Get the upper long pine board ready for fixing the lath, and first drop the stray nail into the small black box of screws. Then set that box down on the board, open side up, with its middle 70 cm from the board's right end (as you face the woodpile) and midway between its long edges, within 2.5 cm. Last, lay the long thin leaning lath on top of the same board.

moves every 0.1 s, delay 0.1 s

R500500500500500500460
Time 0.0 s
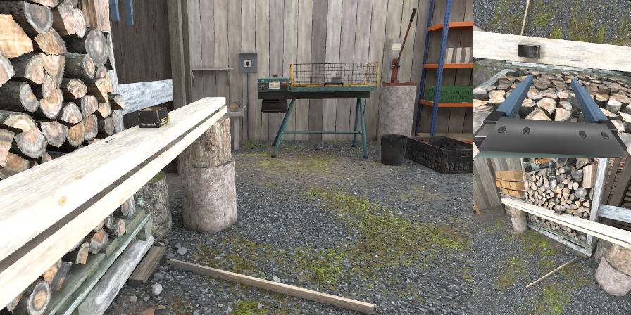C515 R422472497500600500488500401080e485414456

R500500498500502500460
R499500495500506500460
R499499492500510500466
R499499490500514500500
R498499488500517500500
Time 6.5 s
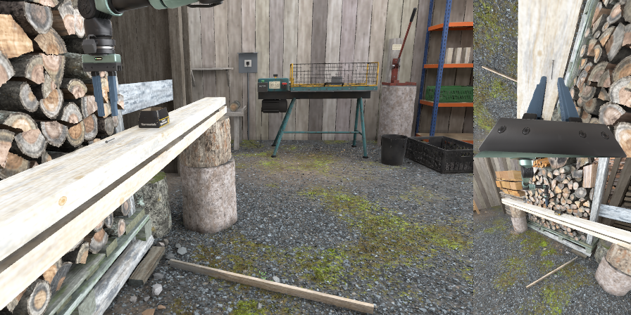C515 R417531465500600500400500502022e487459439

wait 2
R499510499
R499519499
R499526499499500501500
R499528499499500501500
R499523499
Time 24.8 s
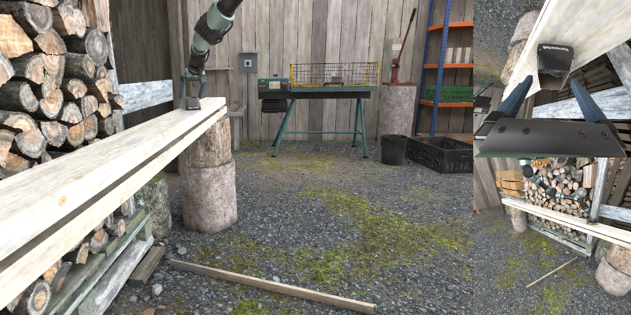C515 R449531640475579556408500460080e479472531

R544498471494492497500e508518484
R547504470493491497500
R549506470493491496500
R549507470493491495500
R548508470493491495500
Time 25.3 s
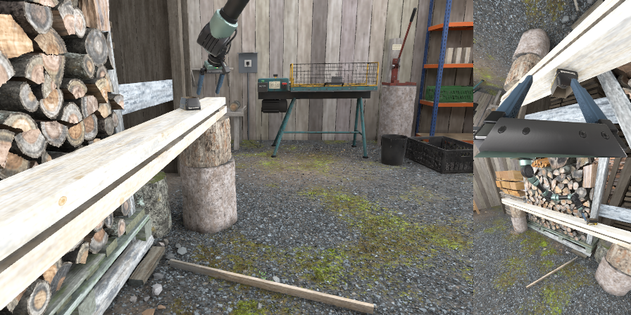C515 R471528624473586544415500448080e484482522

R548511470493491495500e517513496
R545516469492491495500
R543522467492490494480
R539528468493490494500
R534534468494490494500
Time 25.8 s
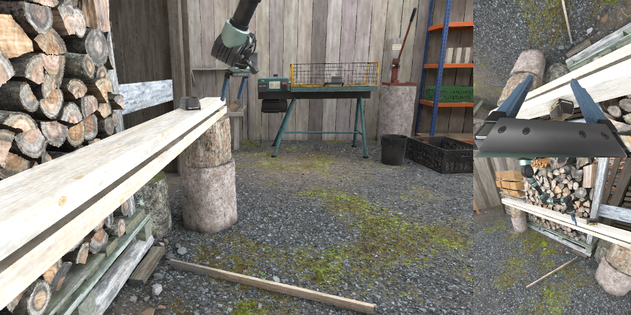C515 R498537605476594526427500432065e497492516

R527539470494490494500
R523542471494491494500e523511483
R519545472495491494500
R515547474495491494500
R515548475495492494500
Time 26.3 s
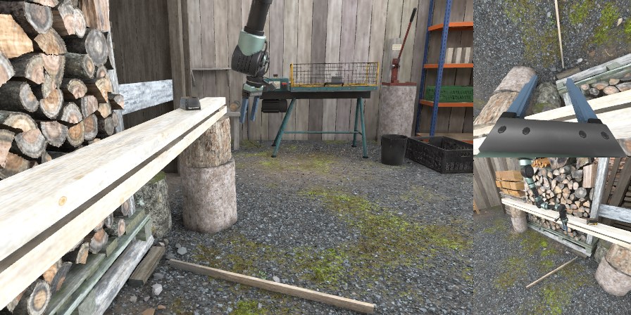C515 R511560589483598512440500420060e512499506

R514548475496492494500
R514548474496491493500
R514546476497491493500
R514543478497493494500e522501497
R512538480497494495500e501500500
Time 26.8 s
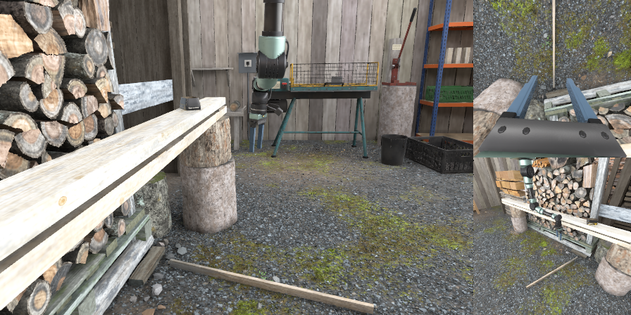C515 R519586576495600503454500411060e528501502

R508528484498495496500e493500500
R505519489499496497500
R503509495499498499500
hold
R500500500500500500500
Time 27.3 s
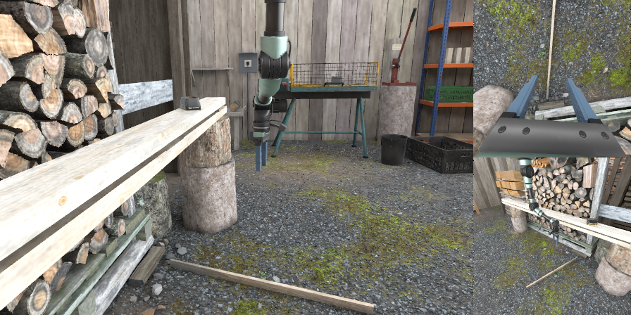C515 R522598569499600500460499408060e525500502

hold
hold
hold
R500502500e499503500
R500507500e499508500
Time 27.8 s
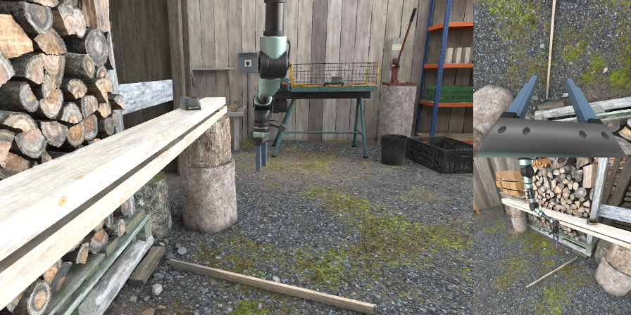C515 R523598569500600500460499408060e525501502

R499512500e500513500
R500517500e501517500
R501521501e496519501
R500525501e487520503
R500525501e487520503
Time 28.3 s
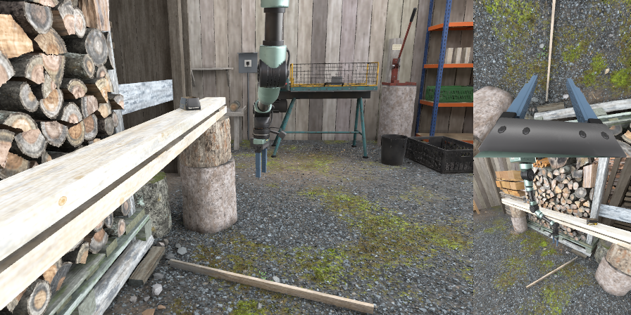C515 R523606569499600500460499408060e524508502

R499523500e493520502
R501521500e498520501
R500519500e502520499
R500519500e501520499
R500519500e501520499
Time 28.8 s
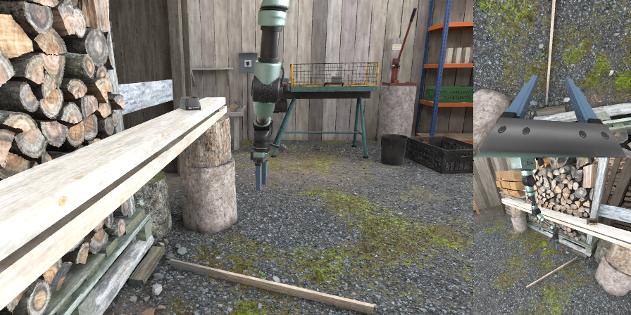C515 R522619569499600500460499408060e521521503

R500520500e499520500
R500520500e501520500
R500520500e499520501
R501519500e500520500
R500520500e499520500
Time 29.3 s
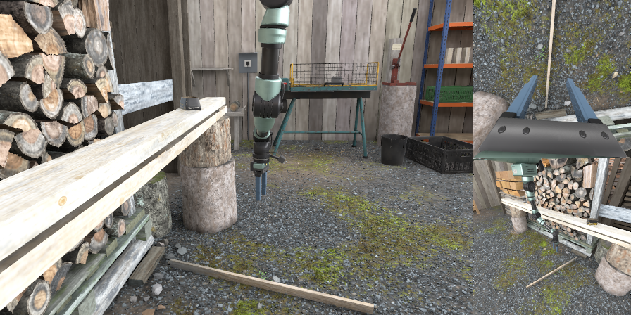C515 R523630569499600500460499408060e521532503

R500520500e502521500
R499521500e499521501
R500521501e500521500
R500521500e501521500
R501520500e501521500
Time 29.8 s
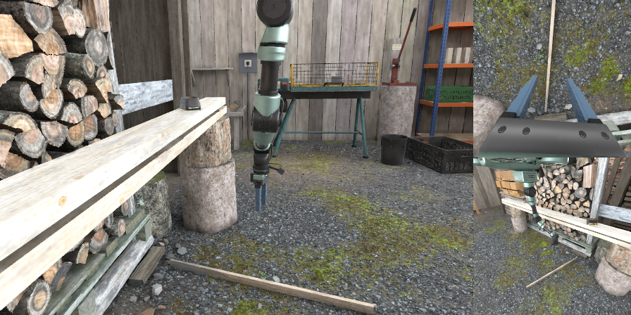C515 R522641569499600500460499408060e520541503

R500520500e500520500
R500519500e501520500
R500519500e501520500
R500517500e506521498
R500513500e516520496
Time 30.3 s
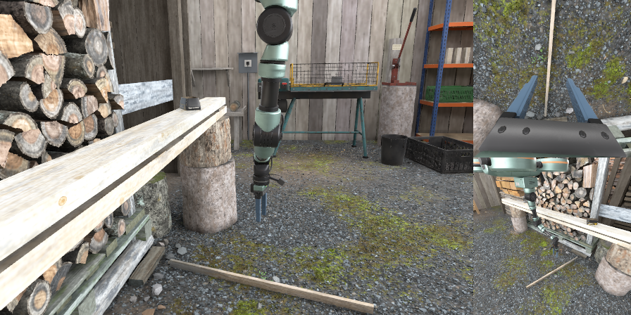C515 R523653569499600500460499408060e522555503

R500508500e512513498
Re503504500
hold
hold
hold
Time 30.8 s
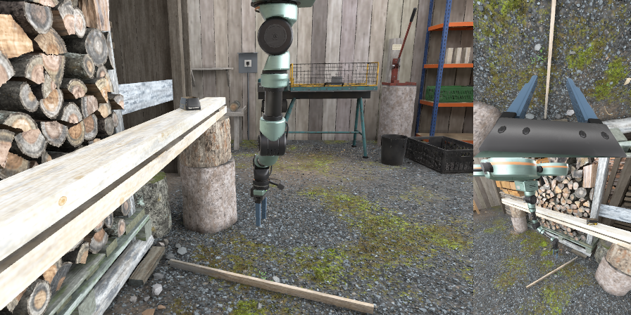C515 R522655569500600500460499408060e525558502

hold
R500502500e500502500
R500505500e500506500
R500510500e500510500
R500515500e500515500
R500520500e497519501
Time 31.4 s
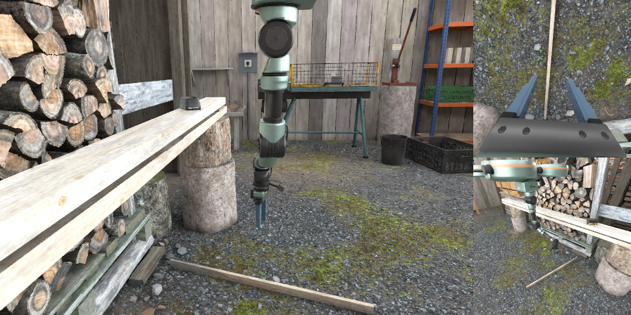C515 R522659569499600500460499408060e525562502

R500523501e491520502
R500525501e486520503
R500524500e491520502
R500522500e497520501
R500521500e500520500
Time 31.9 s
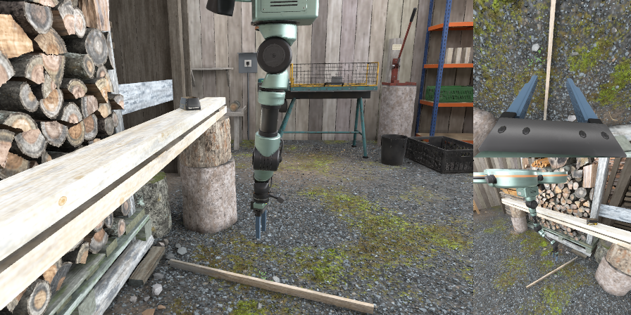C515 R522670569499600500460499408060e521571503

R500521500e499520500
R501519500e501520500
R500518501e503520499
R500519500e501520500
R500520500e500520500
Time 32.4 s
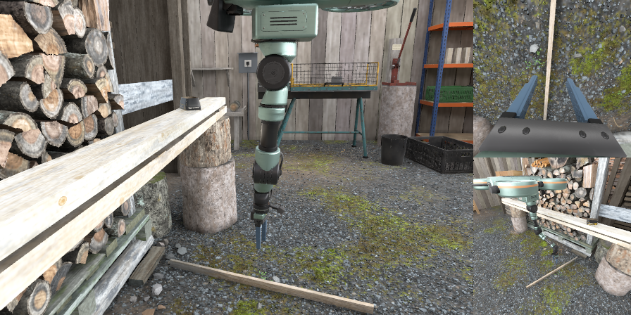C515 R522681569499600500460499408060e521582503

R499521500e498520500
R500521500e498520501
R500519500e500520500
R500520500e501520500
R500520500e501520500
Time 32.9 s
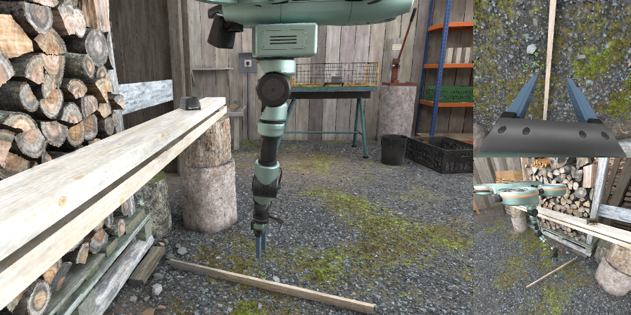C515 R523693569500600500460499408060e521595503

R500520500e500520500
R500520500e500520500
R500520500e500520500
R500519500e502520499
R500519500e502520499
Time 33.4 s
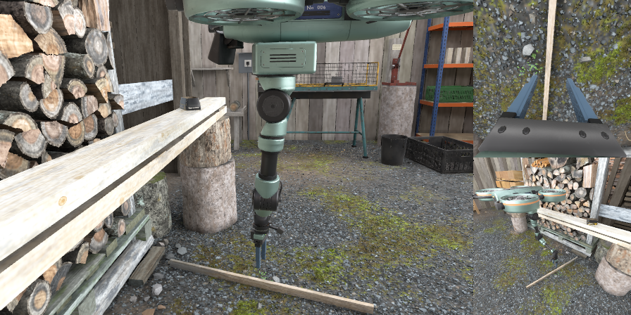C515 R522705569499600500460499408060e521606503

R500518500e503520499
R500515500e509520498
R501512500e514518497
R500507500e509511499
hold
